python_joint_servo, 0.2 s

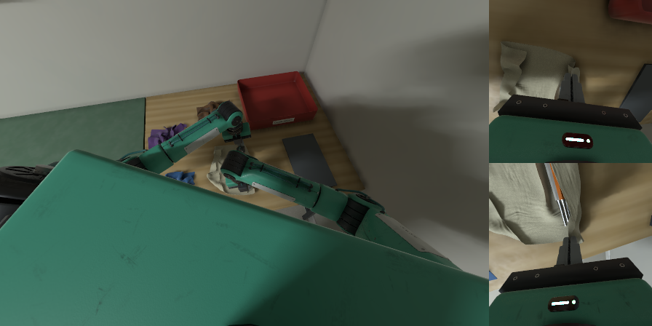R joints 38 1 -85 91 32 -103 60, 379 97 56, 9 -17 -98, 42 -89 19, 2. L joints 24 27 -39 92 40 -86 61, 562 184 54, 8 -15 -99, 43 -89 17, 2. Torso joints 788. Base. Head 18 62. Camera 116 21 779, 44 14 -88, 31 -95 0
right.servo_j([0.667, 0.019, -1.479, 1.596, 0.556, -1.791, 1.048])
right.gripper.move(0.002)
left.servo_j([0.426, 0.469, -0.683, 1.607, 0.692, -1.505, 1.068])
left.gripper.move(0.002)
torso.move(0.788)
base.move(0.000, 0.000, 0.000)
head.move(0.315, 1.082)

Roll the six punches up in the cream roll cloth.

right.servo_j([0.662, 0.002, -1.488, 1.579, 0.543, -1.791, 1.057])
right.gripper.move(0.003)
left.servo_j([0.410, 0.485, -0.672, 1.615, 0.704, -1.484, 1.052])
left.gripper.move(0.000)
head.move(0.313, 1.083)
